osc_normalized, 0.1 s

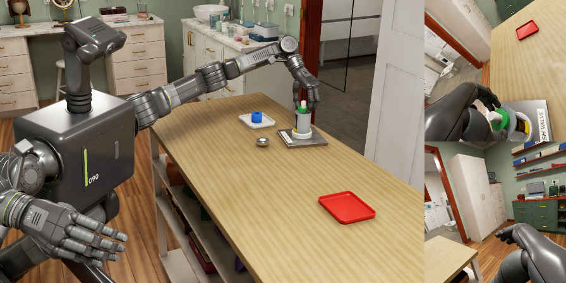R 391 -303 227, 50 65 -58, 87 -42 28, 96, tips 15 -12 123, 21 106 124, 4 106 125, -13 107 122, -28 104 102. L 407 717 131, 0 -1 -100, -94 35 -1, 38, tips 15 -19 124, 24 -72 125, 6 -72 125, -10 -40 66, -21 -39 59. Base. Camera 888 -785 699, -46 79 -41, 87 49 -2

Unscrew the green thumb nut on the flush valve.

[-0.004, 0.001, 0.001, 0.000, 0.000, 0.000, -1.00, 0.000, 0.000, 0.000, 0.000, 0.000, 0.000, 0.000, 0.000, 0.000, 0.000, 0.000, 0.000, 0.000, 0.000, 0.000, -0.002, 0.001, 0.000, 0.000, 0.000, 0.000, 0.35, 0.000, -0.006, 0.000, 0.000, 0.012, 0.000, 0.000, 0.011, 0.000, 0.000, 0.000, 0.000, 0.000, 0.000, 0.000, 0.000, 0.000, 0.000]
